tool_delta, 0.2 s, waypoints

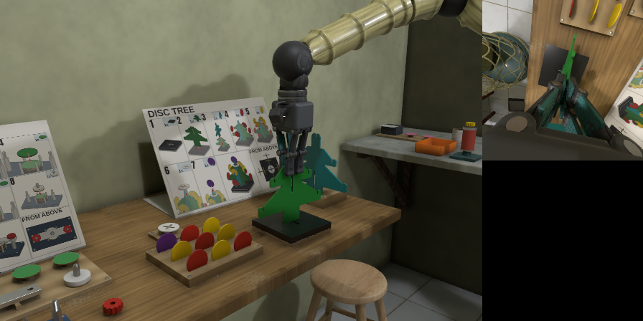R 109 255 909, 0 100 -1, -62 1 78, 3. Camera 411, 0 25 97, 100 2 0

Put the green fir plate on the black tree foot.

R500500500500500500522
